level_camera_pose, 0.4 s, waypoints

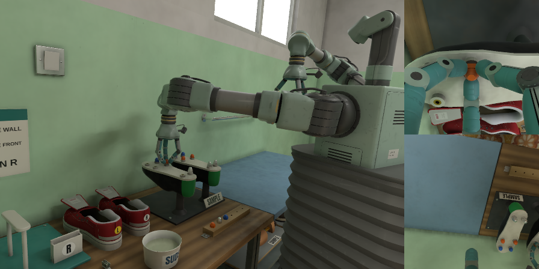R 372 40 1130, 0 100 0, -86 0 -51, 142, tips 0 -82 147, 71 41 147, -71 41 147. L -124 299 1067, 0 100 0, 98 0 -20, 12, tips 0 14 145, 12 -7 146, -12 -7 146. Base. Camera 483, 1 17 99, 100 -6 0
R593510532500600500414500449142t500500500i500500500m500500500 L469575517500600500598500480012t500500500i500500500m500500500 B500500500

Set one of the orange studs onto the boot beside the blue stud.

L469575517500600500592500461000t499492496i492505496m509507495
